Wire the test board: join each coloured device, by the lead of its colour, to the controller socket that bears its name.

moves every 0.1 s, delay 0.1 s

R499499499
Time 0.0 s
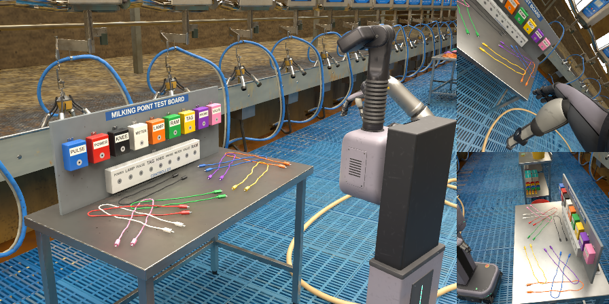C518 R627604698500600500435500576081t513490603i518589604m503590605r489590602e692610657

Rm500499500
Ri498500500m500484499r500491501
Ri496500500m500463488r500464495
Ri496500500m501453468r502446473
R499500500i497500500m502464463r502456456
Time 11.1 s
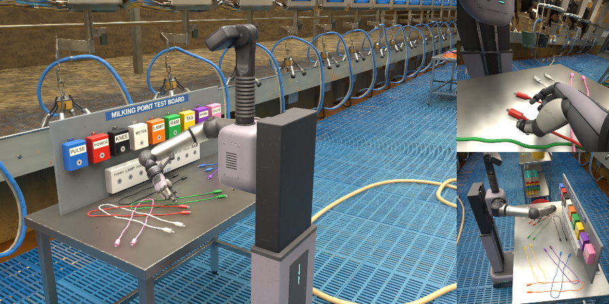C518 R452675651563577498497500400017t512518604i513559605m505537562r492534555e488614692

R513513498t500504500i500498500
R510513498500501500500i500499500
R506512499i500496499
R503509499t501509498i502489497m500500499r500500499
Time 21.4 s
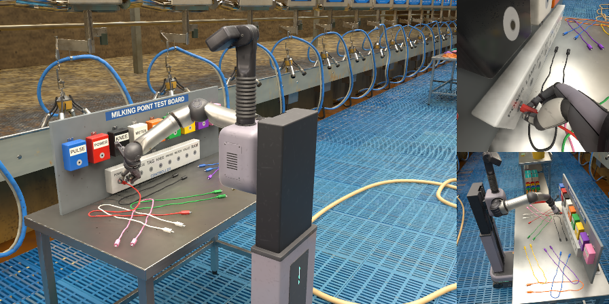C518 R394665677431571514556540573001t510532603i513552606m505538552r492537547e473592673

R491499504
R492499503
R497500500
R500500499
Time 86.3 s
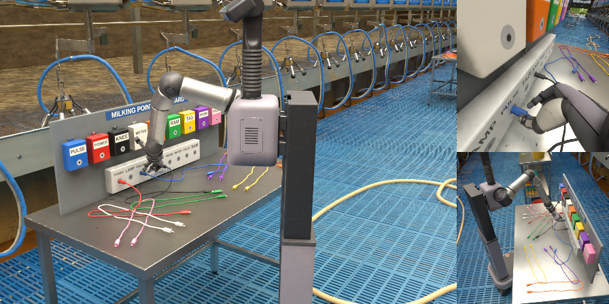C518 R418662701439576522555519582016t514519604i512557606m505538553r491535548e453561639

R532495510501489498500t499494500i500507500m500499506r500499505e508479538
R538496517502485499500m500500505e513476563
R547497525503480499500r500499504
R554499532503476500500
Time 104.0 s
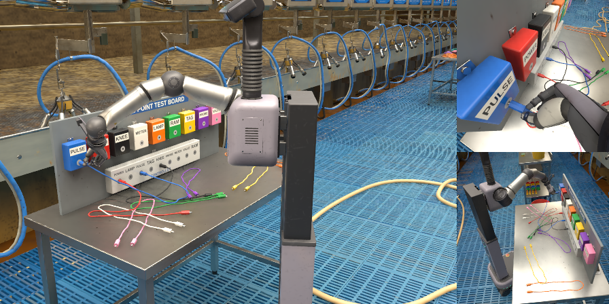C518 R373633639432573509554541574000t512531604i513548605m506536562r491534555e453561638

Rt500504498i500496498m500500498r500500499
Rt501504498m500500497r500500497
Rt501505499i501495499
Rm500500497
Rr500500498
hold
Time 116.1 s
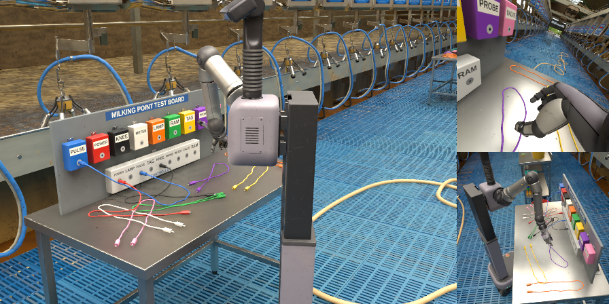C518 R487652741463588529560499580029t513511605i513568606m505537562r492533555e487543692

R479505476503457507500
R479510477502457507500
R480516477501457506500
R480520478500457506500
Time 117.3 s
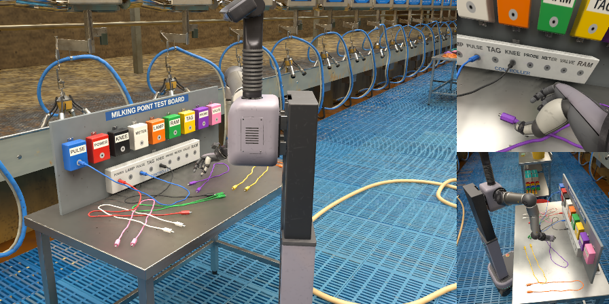C518 R468673721449577463441500581029t513511605i513568606m505537562r492533555e509567713

hold
hold
R496506494500499500500t500505500i500495500
R492512490500498499500
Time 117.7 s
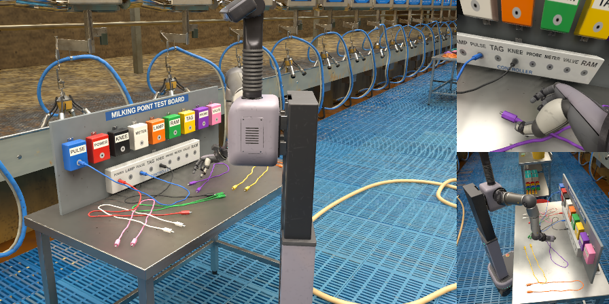C518 R467673720450578462439500580027t513512605i513567606m505537562r492533555e509568714

R489518486500496499500t500505500i500495500
R487518485500496500500t500504500i500494500
R489516487500496500500t500504500i500494500
R492511490t500504500i500494500
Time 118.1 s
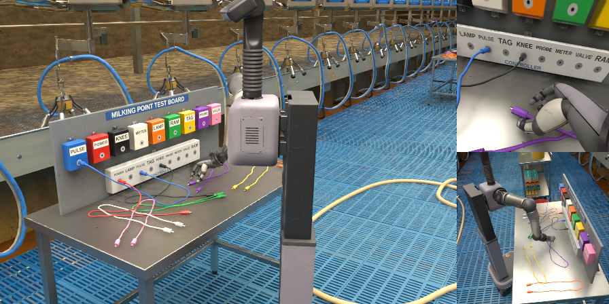C518 R463680715452578459436500577018t513518605i513560606m505537562r492533555e512575715

R495506494t500504500i500494500
Rt500504500i500494500
Rt499505500i500494500
R500502499t499505500i500493500
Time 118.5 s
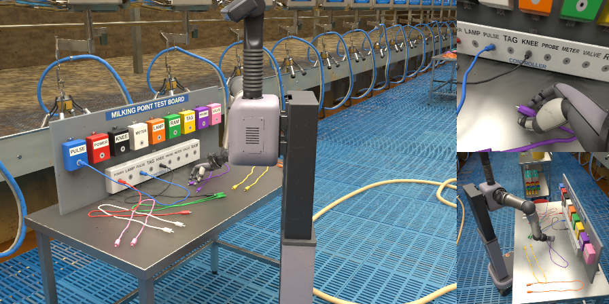C518 R462681714452578459435500576011t513522605i513554606m505537562r492533555e513576716

Rt499505500i500492500
Rt499505499i500492499
Rt499506500i501490499
Rt500505498i501490497
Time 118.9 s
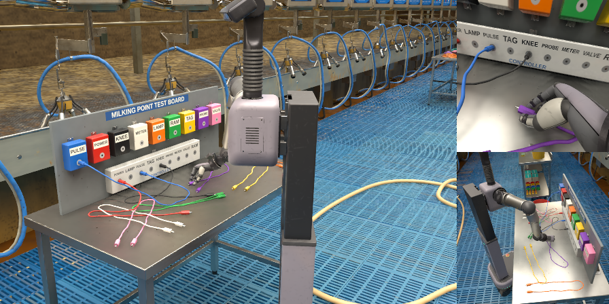C518 R462681714452578459435500576005t513526605i513550607m505537562r492533555e513576716

R502499498t501515495i503482493m500500498r500501498
R501495498t502523490i505474487m500500497r500500497
R501487498t502526489i505473486
R500480499t502520493i504481492m500500497r500500498
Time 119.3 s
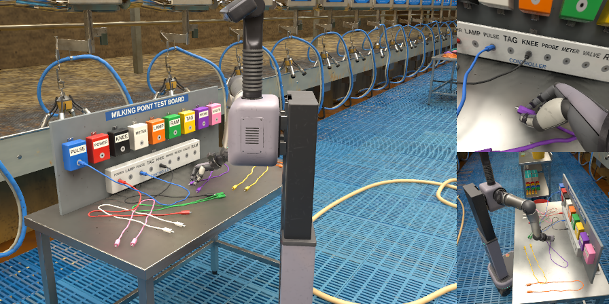C518 R462679714452578459435500576003t513526604i514547606m505537559r492533552e512574715

R500477499t501513496i502488495r500500498
R499478499m500500497r500500498
R499485499r500500498
R500492499m500500497r500500498
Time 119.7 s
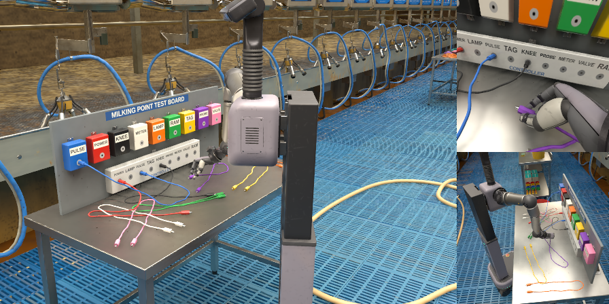C518 R462672714452578459435500576004t513526604i513548606m505537556r492534550e507567713

R500497500
R500499500500499500500t501512496i502486495m500500498r500501498
hold
Rm500501498
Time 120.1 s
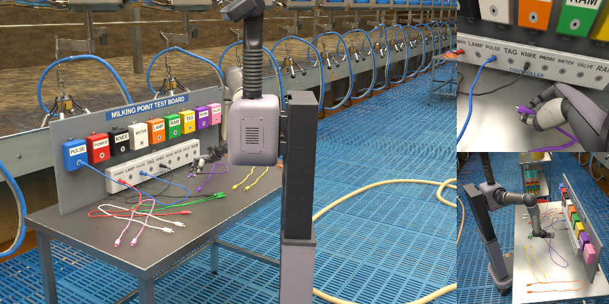C518 R462672714453578459435501576004t513526604i513548606m505537554r492534548e507566713

R500498499500501500500
R499490500500506500500t501513496r500501499
R498482501499512499500
R495480505498522498500
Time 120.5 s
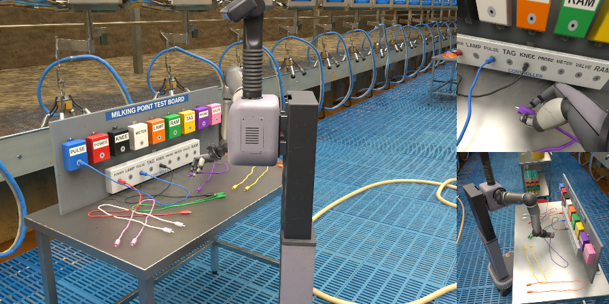C518 R462669715450578461440501580005t513526604i513548606m505538553r492535547e506563712

R492484509496531497500
R489489513495538497500
R488494515494542497500
R488497516494543497500t502516495i503484494r500501500
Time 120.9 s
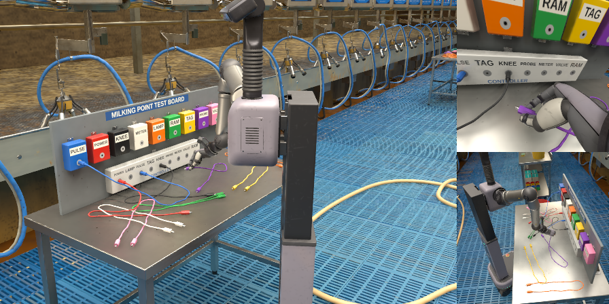C518 R458664720440578481479508597005t513526604i513548606m505538553r492536547e502558709

R487498516494544498500t502518494i503482493
R486499517493544499500t503521492i504480491
R484499518494543500500t503523491i502477489e479503494
R479501521494539501500t505524490i501475487
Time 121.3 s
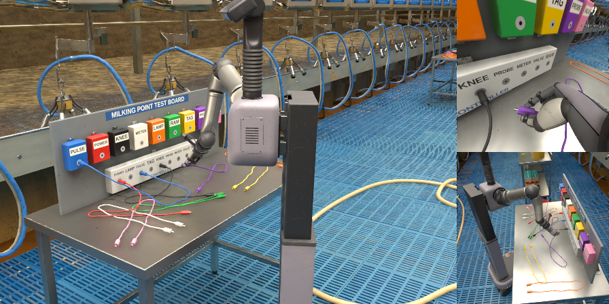C518 R451664728439578511537516591004t511527604i514547606m505538553r492537547e495557706

R473502523495534501500t506525489i504474487
R472503521496524501500
R476503516498514501500t505518494i503481492
R485502509499506501500t505520492i504479490
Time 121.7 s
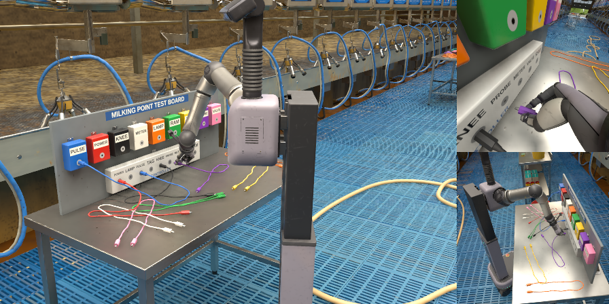C518 R442665736443578524560521577004t512527604i514548606m505538553r492537547e487561704

R494500504t504514496i502485494
Rt503512496i501487495
hold
hold
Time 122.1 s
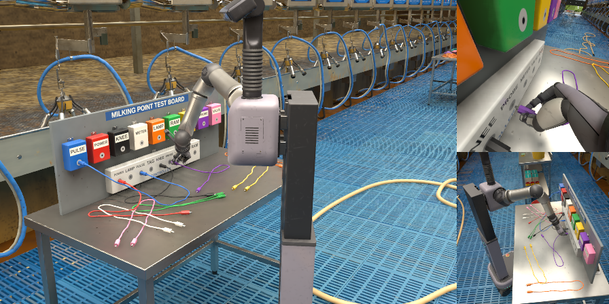C518 R441665737442578524561521576004t514526604i513548606m505538553r492537547e486562704

hold
hold
R501499499
R502499500
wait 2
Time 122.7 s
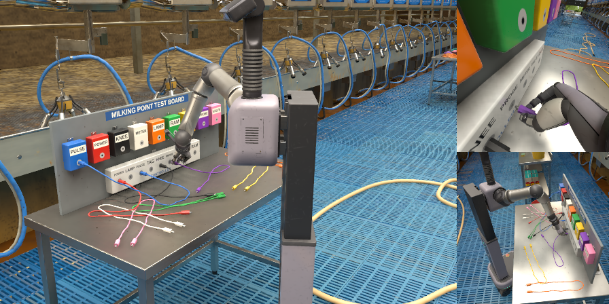C518 R442665737442578524561521576004t514526604i513548606m505538553r492537547e486562704

R500499499
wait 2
R499499500501499500500
R497500501501498501500
R496500502
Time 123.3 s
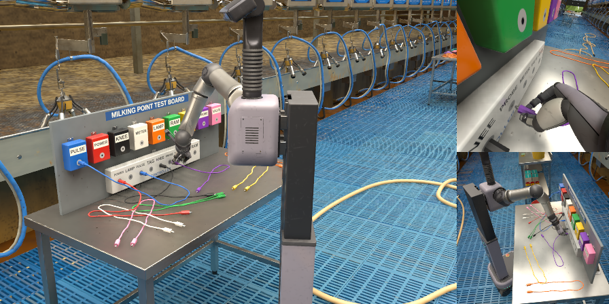C518 R441666737442578524560521577004t514526604i513548606m505538553r492537547e486562704

R495500502
R496499502
R496498501
R496498501
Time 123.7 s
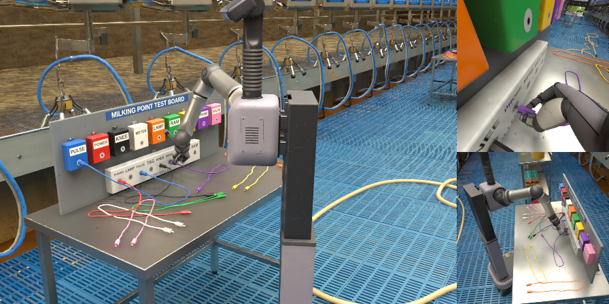C518 R440666738441577524559521578004t514526604i513548606m505538553r492537547e485562704

R496498500t502514496i503485494
R496499500t502516495i503482493
Rt503518494i504480492
Rt504520493i504477490
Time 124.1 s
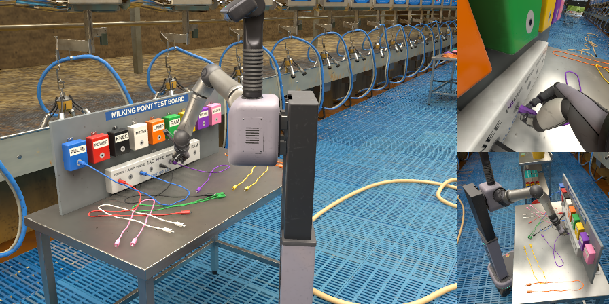C518 R439666738442578524560521577004t513527604i513549606m505538553r492537547e485563704

Rt504522491i505475488
Rt504525490i505473487
Rt504526488i506471485
R495498501t504528488i506470484
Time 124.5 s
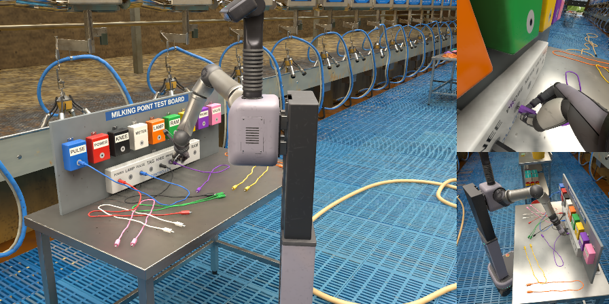C518 R439666738442578524560521577003t513528604i513548606m505538553r492537547e485563704

R493498502t505528487
R491497502i506469483
R489497501
R489498502
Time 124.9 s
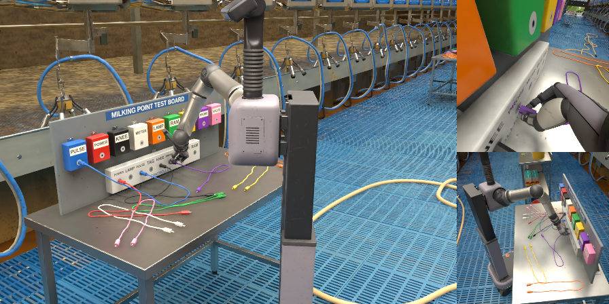C518 R439665739442578524560521577003t512528604i513549606m505538553r492537547e484563703

R489498502
hold
hold
R496499499
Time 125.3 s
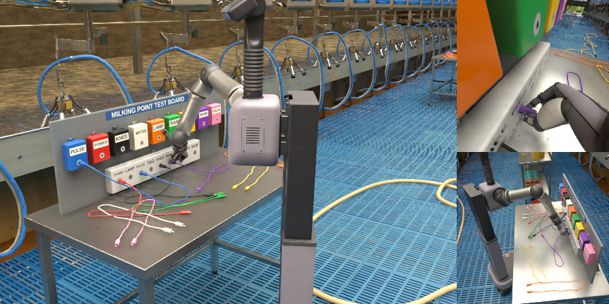C518 R438665739442578524560521577003t512528604i513549606m505538553r492537547e484563703

R499499498
R499499498
hold
hold
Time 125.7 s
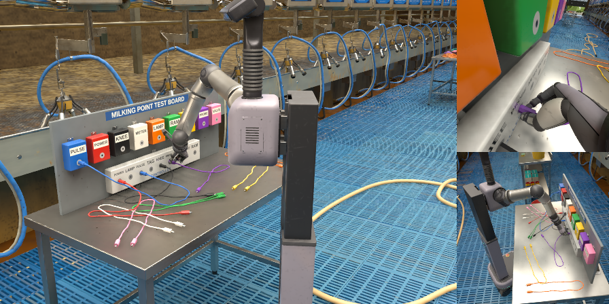C518 R438665739442578524560521577003t513528604i513549606m505538553r492537547e484563703

R498498498t504521492i505475489
Rt501507498i501491497
R499498498t500499500i500501500
R501497497500499500500t500498500i500502500
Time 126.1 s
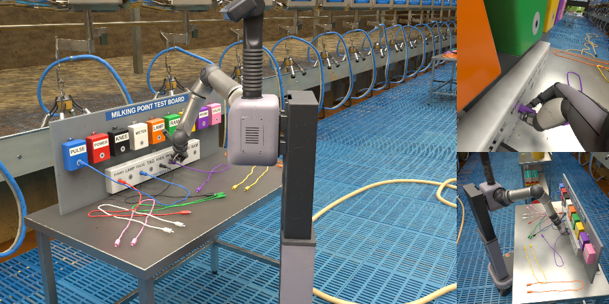C518 R438665739442577524560521578004t513527604i513551607m505538553r492537547e484563703

R508493493501496500500t500497500i500502500
R517489487501492500500t500496500i500502499
R529486479503484500500t500488500i500511498m500498503r500499504
R539488472504477501500t500484500i500519497m500499503r500497505
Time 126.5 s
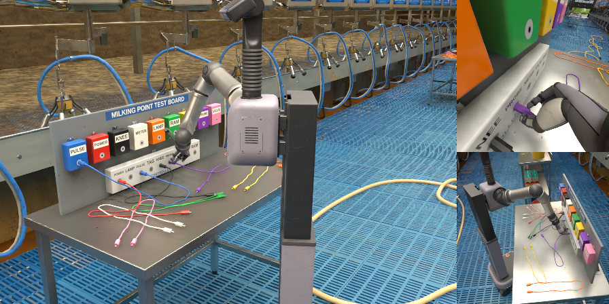C518 R443662735440577520552519583012t513522604i513555606m505538553r492536548e489558704

R545492467505469501500t500489500i500514499m500499506r500498505
R545497465504465502500i500506500m500500505r500499504
R542500465504462503500m500500505r500500504e525495505
R538502467505460503500m500500504e510499502
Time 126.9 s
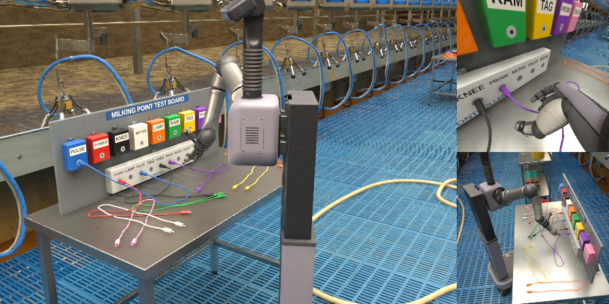C518 R459660723434575498514515598029t513511604i513569605m505537560r492534554e502554707

R534504471504459504500i500499500e501503502
R528505474504458504500e503509505
R522506479503457505500e504513507
R516507483502457505500
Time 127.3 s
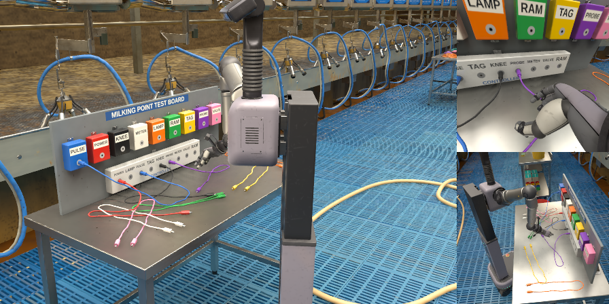C518 R470662712440573466457508590028t513511604i513568605m505536562r492534555e503557709

R510508487501457506500
R505510489501457506500
R502514490501460506500
R501518491500464505500
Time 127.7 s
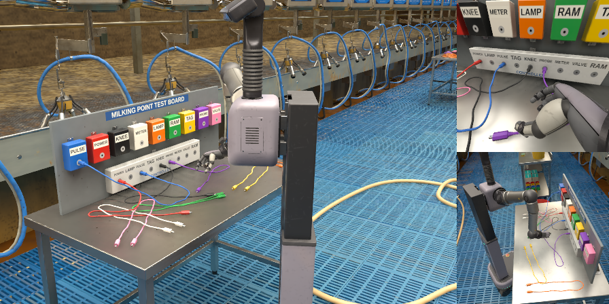C518 R473667708460569440418502558028t513511604i513568605m505536562r492534555e504564712

R499520491500473503500
R498520492500482502500
R498513494
hold
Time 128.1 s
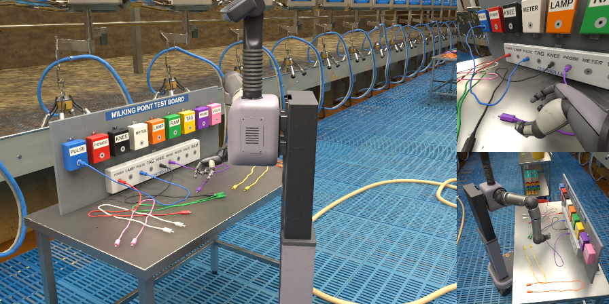C518 R473673705471568433408500539028t513511604i513568605m505536562r492534555e506573714

R499501498
hold
hold
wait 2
R499499499
